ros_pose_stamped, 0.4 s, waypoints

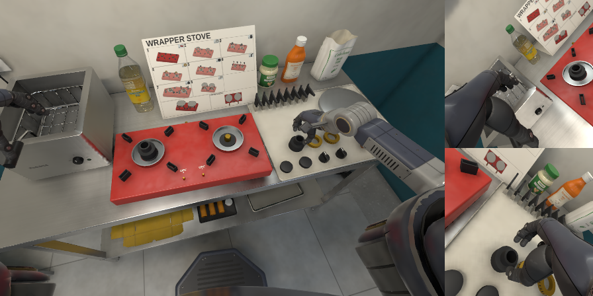R 497 -340 79, -1 0 -100, 100 10 -1, 46, tips 15 16 124, 24 77 125, 7 78 125, -10 40 66, -22 39 60. L 422 380 312, 0 0 -100, -98 20 0, 96, tips 15 12 123, 21 -106 124, 4 -106 125, -13 -107 122, -28 -104 102. Base. Head -7 57. Camera 102 -9 666, 54 -6 -84, -12 -99 0
right_pose: {position: {x: 0.4973, y: -0.3400, z: 0.0786}, orientation: {x: -0.672, y: -0.740, z: 0.003, w: 0.002}}
right_gripper: {position: 0.0464}
right_thumb: {thumb_x: 0.0151, thumb_y: 0.0161, thumb_z: 0.1242}
right_index: {index_x: 0.0241, index_y: 0.0774, index_z: 0.1255}
right_middle: {middle_x: 0.0067, middle_y: 0.0776, middle_z: 0.1253}
right_ring: {ring_x: -0.0099, ring_y: 0.0401, ring_z: 0.0659}
right_little: {little_x: -0.0217, little_y: 0.0394, little_z: 0.0597}
left_pose: {position: {x: 0.4215, y: 0.3798, z: 0.3120}, orientation: {x: 0.633, y: -0.774, z: -0.001, w: 0.001}}
left_gripper: {position: 0.0960}
left_thumb: {thumb_x: 0.0151, thumb_y: 0.0120, thumb_z: 0.1231}
left_index: {index_x: 0.0211, index_y: -0.1057, index_z: 0.1242}
left_middle: {middle_x: 0.0040, middle_y: -0.1062, middle_z: 0.1253}
left_ring: {ring_x: -0.0125, ring_y: -0.1069, ring_z: 0.1215}
left_little: {little_x: -0.0281, little_y: -0.1044, little_z: 0.1022}
base: {forward: 0.0000, left: 0.0000, turn_left: 0.000}
head: {pan: -0.121, tilt: 0.999}

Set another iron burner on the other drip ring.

right_pose: {position: {x: 0.4982, y: -0.3428, z: 0.0777}, orientation: {x: -0.674, y: -0.739, z: 0.000, w: -0.002}}
right_gripper: {position: 0.0467}
right_thumb: {thumb_x: 0.0152, thumb_y: 0.0158, thumb_z: 0.1242}
right_index: {index_x: 0.0241, index_y: 0.0776, index_z: 0.1255}
right_middle: {middle_x: 0.0066, middle_y: 0.0776, middle_z: 0.1253}
right_little: {little_x: -0.0215, little_y: 0.0394, little_z: 0.0597}
left_pose: {position: {x: 0.4215, y: 0.3801, z: 0.3118}, orientation: {x: 0.633, y: -0.774, z: -0.001, w: 0.001}}
